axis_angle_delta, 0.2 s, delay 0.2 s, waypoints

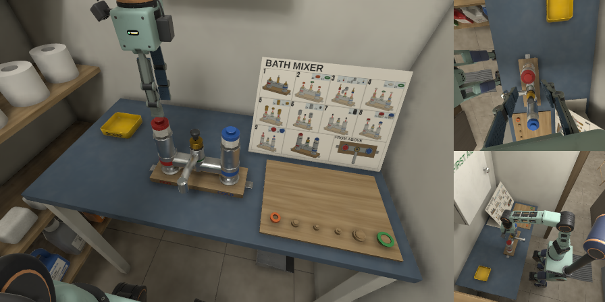R 449 8 261, -1 -1 -100, 99 16 -1, 60. Base. Camera 62 -217 528, 69 12 -71, 19 -98 2

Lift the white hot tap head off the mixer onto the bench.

position: -0.2 1.2 -1.6; rotation: 0.05 -0.02 -1.00 9.0
base: 0.0 0.0 0.0
